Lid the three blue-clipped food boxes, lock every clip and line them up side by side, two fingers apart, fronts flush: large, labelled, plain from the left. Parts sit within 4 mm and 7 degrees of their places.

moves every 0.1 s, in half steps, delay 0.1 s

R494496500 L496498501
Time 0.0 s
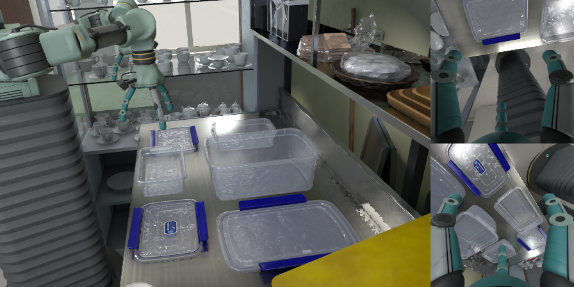C526 R450590488500600500452500588142t500418647i571541647m429541647e397535441 L417589596500600500548500412142t500582647i571459647m429459647e375545650

R494502500 L496502501
R496514499e503514503 L496514501e501518496
R497532500e503532503 L497532500e501536496
R497550500e503548503 L497552500e501554496
R497558500e503556503 L497560500e503560497
R497558500e503556503 L497560500e501560499
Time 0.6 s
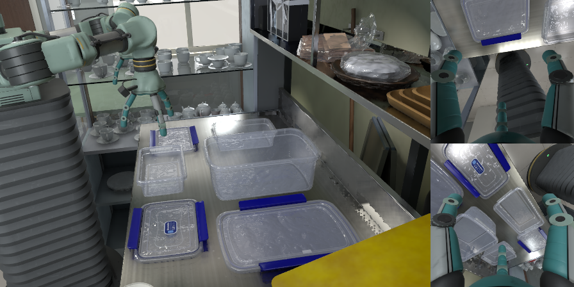C526 R450596488500600500452500588142t500418647i571541647m429541647e397540441 L417594596500600500548500412142t500582647i571459647m429459647e375551650

R494556500e503554503 L496556501e501558499
R494550500e503550503 L496550501e501554499
R494544500e503546503 L496546501e503550497
R497538500e503542503 L496540501e501544496
R497526500e501534504 L497528500e501536496
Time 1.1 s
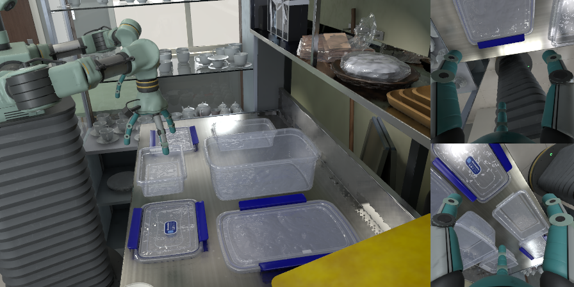C526 R450609488500600500452500588142t500418647i571541647m429541647e397553440 L417608596500600500548500412142t500582647i571459647m429459647e375564650

Re501518504
hold
hold
R494498500 L496498501
hold
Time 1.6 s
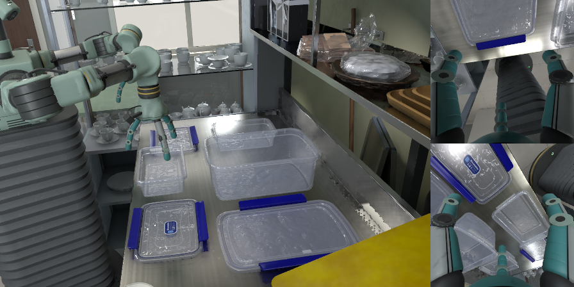C526 R450612488500600500452500588142t500418647i571541647m429541647e397558441 L417611595500600500548500412142t500582647i571459647m429459647e375568650

hold
hold
R494498500
R493498499
R493500499503498500500
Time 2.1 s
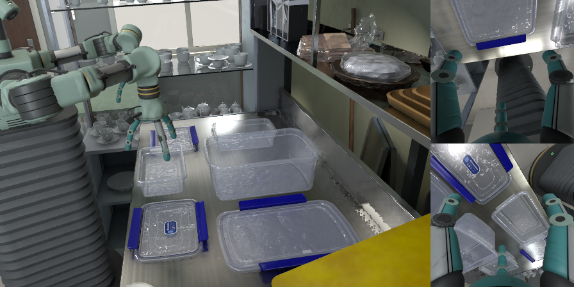C526 R450613488500600500452500588142t500418647i571541647m429541647e397558440 L417612596500600500548500412142t500582647i571459647m429459647e375568650

R490502499504498501500
R490502499507496501500e494506494
R489504500507496501500
R487504501508494503500
R483508503508492503500
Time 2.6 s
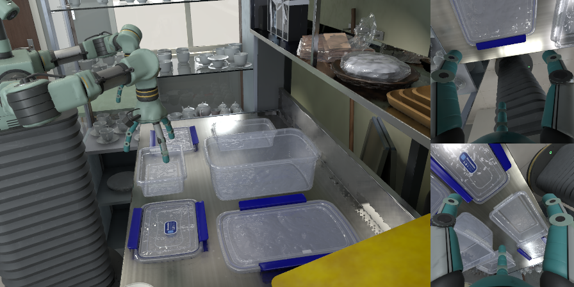C526 R449614488499600504450496587142t500418647i571541647m429541647e396560439 L417612596500600500548500412142t500582647i571459647m429459647e375568650

R483508506511490503500e493524490
R483510508514490503500e494528492
R483510514514488503500e494528492
R482512518517486503500e501540496
R482512524517482503500
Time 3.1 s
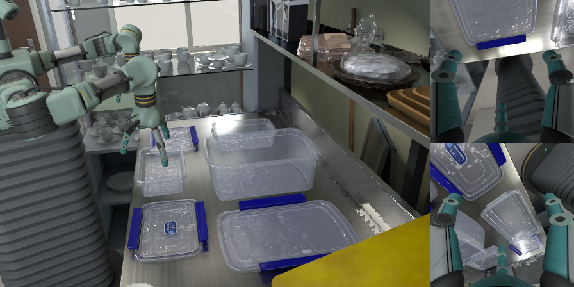C526 R446616490496599514443486581142t500418647i571541647m429541647e395567437 L417612596500600500548500412142t500582647i571459647m429459647e375568650

R482512530518480501500
R480512537518478501500e507548501
R482510544521476501500e513552507 Le500502494
R480508551521472501500e520556511
R482504558521468499500e525546517
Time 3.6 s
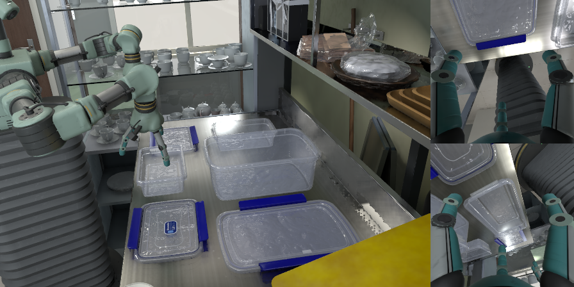C526 R443620500490595529430472565142t500418647i571541647m429541647e396578437 L417612596500600500548500412142t500582647i571459647m429459647e375568650

R483500565521466499500e531550526
R484496572520464497500e537548531
R484488578521462496500e541538535
R481484581520458494500e545528540
R480478582518456493500e549524547
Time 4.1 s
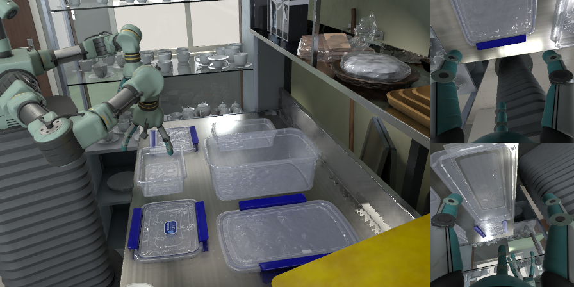C526 R440619515483590539415466540142t500418647i571541647m429541647e402586442 L417612596500600500548500412142t500582647i571459647m429459647e375568650

R479470583516456490500e552516552
R479466583514454489500e555504558
R477462582513454487500e552492555
R476460578511452486500e554484562
R472454573507452484500e549476558
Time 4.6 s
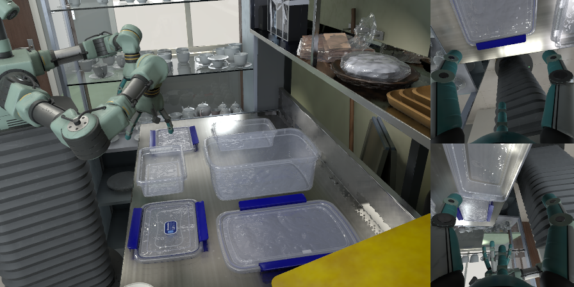C526 R435612534475588541404471503142t500418647i571541647m429541647e414588454 L417612596500600500548500412142t500582647i571459647m429459647e375568650

R470452569506452483500e548468562
R469452562503454483500e544456561
R470450558501456482500e540450559
R469452551497458480500e534440557 Le500502497
R469452545496458479500e527434552
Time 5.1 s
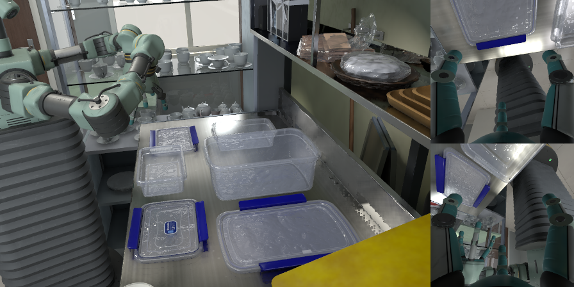C526 R429601550473591532408486464142t500418647i571541647m429541647e426577469 L417612596500600500548500412142t500582647i571459647m429459647e375568650

R470454538494460480500e521430552
R473452532494464480500e515428550
R473458527492466480500e510432544
R475458520490470479500e504430541
R476460516489472480500e500430540
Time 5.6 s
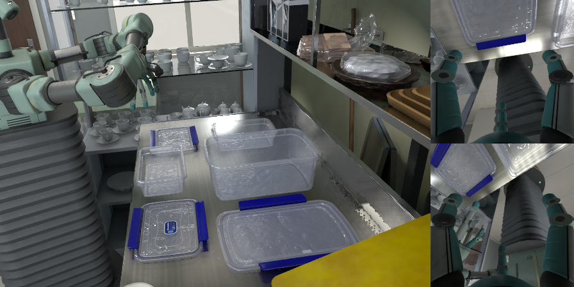C526 R423592556481596520421496439142t500418647i571541647m429541647e429560480 L417612596500600500548500412142t500582647i571459647m429459647e375568650

R479462513489476483500e496432535
R482466510489478483500e491434531
R482468507489480483500e490440527
R484470504490482484500e487444524
R486472503490486487500e486448520
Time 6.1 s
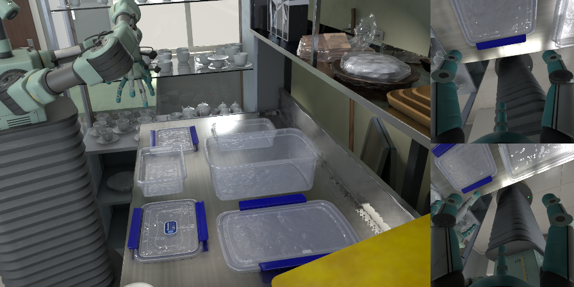C526 R420584558492599508432500426142t500418647i571541647m429541647e427545486 L417612596500600500548500412142t500582647i571459647m429459647e375568650

R489476500492488489500e486456517
R490478499492490489500e487462516
R490482499492492492500e490470513
R492486500493494493500e491474511
R494488500496496496500
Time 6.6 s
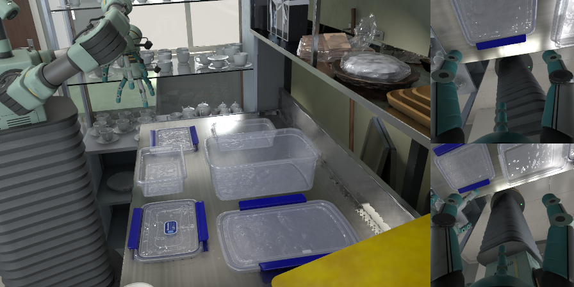C526 R419580557499600501438500421142t500418647i571541647m429541647e424537489 L417612596500600500548500412142t500582647i571459647m429459647e375568650

R496490501499496496500
hold
R496496501499500499500
hold
hold
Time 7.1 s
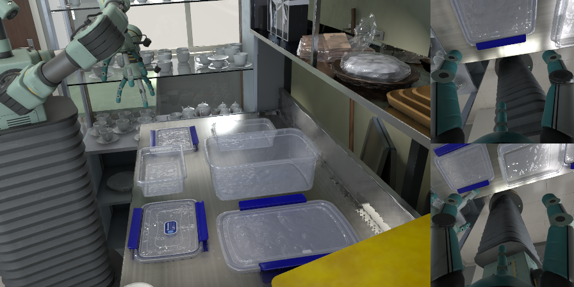C526 R419579557500600500439500420142t500418647i571541647m429541647e423535489 L417612596500600500548500412142t500582647i571459647m429459647e375568650

hold
hold
R494496500
R493496501
hold
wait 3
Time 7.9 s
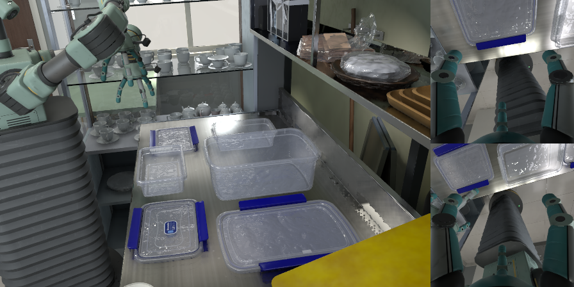C526 R418579558500600500439500421142t500418647i571541647m429541647e423535490 L417612596500600500548500412142t500582647i571459647m429459647e375568650

Le499484499
Le493470504
Le490456504
Le489450503
Le489444497
Le490446493
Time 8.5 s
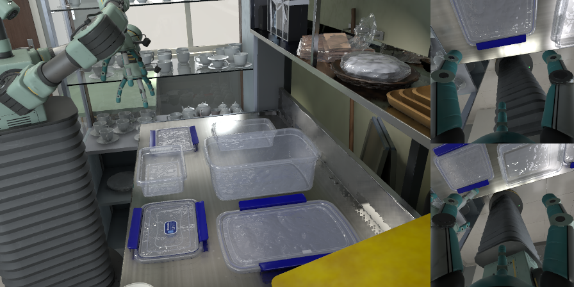C526 R418579558500600500439500421142t500418647i571541647m429541647e423535490 L417612596500600500548500412142t500582647i571459647m429459647e373558650

hold
R497496500
hold
hold
B500498501
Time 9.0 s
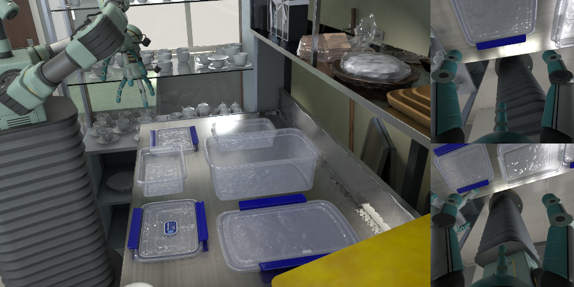C526 R418579557500600500439500421142t500418647i571541647m429541647e423535490 L417612596500600500548500412142t500582647i571459647m429459647e372553650

B500492504
B499483509
B499472515
B499462521
B498454525
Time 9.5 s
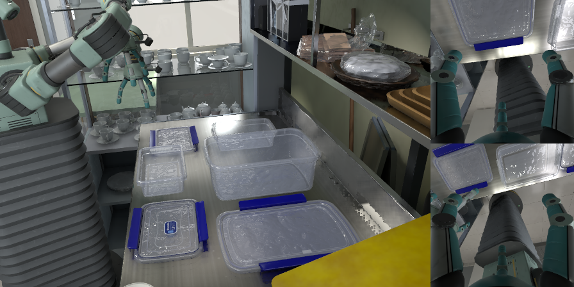C526 R422579553501600499443500418142t500418647i571541647m429541647e431535484 L420612591500600499552499414142t500582647i571459647m429459647e374553642

B498448528
B498443531
B499440533
B499439533
B499440532
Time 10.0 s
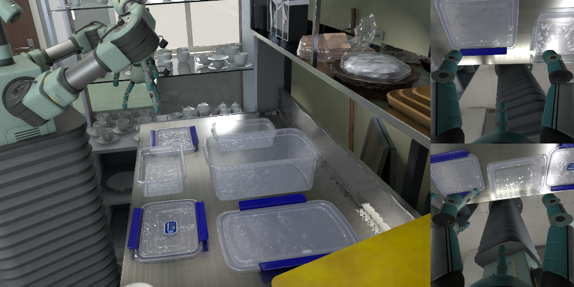C526 R435579540500600500451500413142t500418647i571541647m429541647e448535474 L429612577500600500560500420142t500582647i571459647m429459647e377553627

B498443531
B498448528
B499454525
B499462521
B499471516
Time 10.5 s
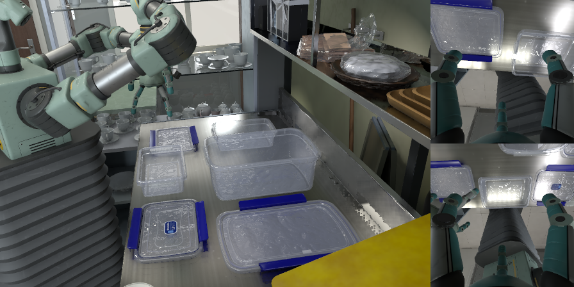C526 R450579528500600500461500408142t500418647i571541647m429541647e470535465 L440612565500600500568500427142t500582647i571459647m429459647e382553608

B499481510
hold
hold
hold
hold
